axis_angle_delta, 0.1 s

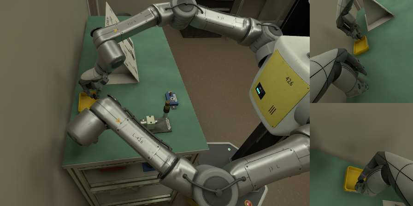R 824 -84 98, -7 -1 -100, 97 -22 -6, 1, tips 17 39 134, 17 62 136, 7 49 68, -11 46 60. L 799 104 76, 0 0 -100, -42 91 0, 17, tips 16 -32 134, 26 -65 135, 7 -66 135, -11 -47 60. Base. Camera 638 488 688, -9 -67 -74, -100 5 8

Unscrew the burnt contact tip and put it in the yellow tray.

right position: 3.0 -1.0 -1.8; rotation: 0.05 -0.82 -0.58 4.3; gripper: 0.1; thumb: -0.1 0.9 -0.3; index: 0.1 -0.8 -0.3; middle: 0.0 0.0 0.0; ring: 0.0 0.0 0.0
left position: 0.0 0.0 0.0; rotation: -0.61 0.74 -0.29 0.1; gripper: 0.2; thumb: -0.1 -1.7 -0.5; index: -0.2 0.9 -0.3; middle: 0.0 0.7 -0.3; ring: 0.0 0.1 0.0
base: 0.0 0.0 0.0
